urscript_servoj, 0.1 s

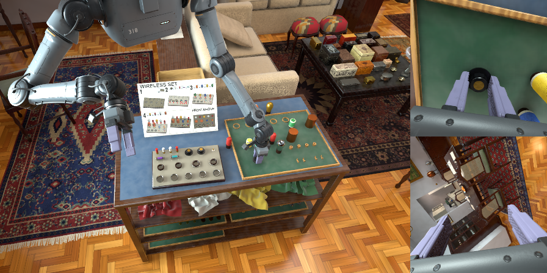R joints 12 52 -24 135 -10 -79 -3, 525 -291 1356, 85 -22 -47, -37 38 -85, 94. L joints 22 5 10 37 -1 -60 60, 482 337 848, 0 0 -100, -94 35 0, 34. Torso joints 726. Base. Camera 1114 -352 2030, -57 34 -75, 50 86 0
servoj([0.2087, 0.9064, -0.4199, 2.3511, -0.1791, -1.3794, -0.0500]) # right
rq_move(0) # right
servoj([0.3767, 0.0835, 0.1736, 0.6529, -0.0239, -1.0395, 1.0437]) # left
rq_move(164) # left
set_torso([0.726])
set_base([0.000, 0.000, 0.0000])

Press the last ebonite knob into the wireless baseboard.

servoj([0.2093, 0.9077, -0.4211, 2.3512, -0.1786, -1.3789, -0.0488]) # right
rq_move(179) # left
set_base([0.000, 0.000, -0.0003])
